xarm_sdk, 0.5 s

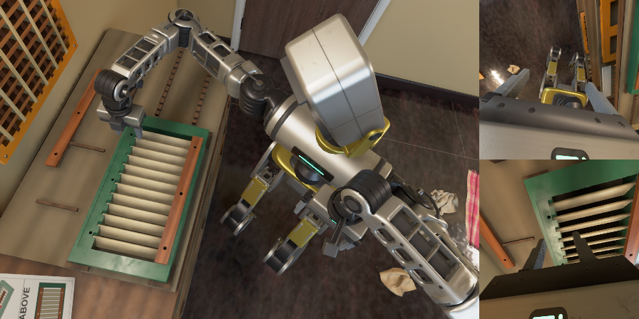R 306 -464 129, 0 0 -100, -50 87 0, 52. L 216 103 285, 0 0 -100, 0 -100 0, 110. Base. Camera 527 28 950, -41 -22 -89, -65 75 12
right.set_servo_cartesian([306.3, -463.8, 128.8, 179.9, 0.0, -149.9])
right.set_gripper_position(403)
left.set_servo_cartesian([216.0, 102.8, 284.9, 179.9, 0.0, 0.1])
left.set_gripper_position(850)
base.move(0.0, 0.0, 0.0)

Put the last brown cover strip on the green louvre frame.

right.set_servo_cartesian([300.3, -585.9, 132.0, 180.2, -0.2, -150.0])
left.set_servo_cartesian([216.1, 102.8, 285.3, 180.0, 0.0, 0.1])
